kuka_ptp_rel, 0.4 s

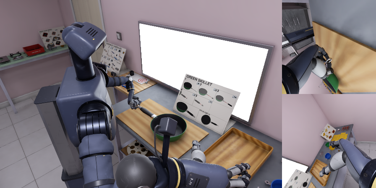R joints -2 57 71 123 85 -94 81, 370 -467 571, 64 67 -38, 68 -72 -12, 96, tips 15 -12 123, 21 106 124, 4 106 125, -13 107 122, -28 104 102. L joints -24 52 20 76 96 -90 150, 319 492 63, 65 -52 -55, 76 41 51, 3, tips 17 -34 106, 18 -60 108, 7 -44 74, -10 -40 66, -22 -39 60. Torso joints 816. Camera 157 -747 949, 12 84 -53, 98 -19 -7

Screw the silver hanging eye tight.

R: PTP_REL {A1 0.03, A2 -0.09, A3 0.29, A4 -0.02, A5 0.13, A6 -0.21, A7 -0.11}
L: PTP_REL {A1 -6.35, A2 -5.70, A3 8.07, A4 5.18, A5 -1.11, A6 7.05, A7 -14.08}
L: GRIP(0.1)
L: SET_thumb({thumb_x 0.0, thumb_y -2.1, thumb_z 0.1})
L: SET_index({index_x 0.8, index_y 7.1, index_z 0.3})
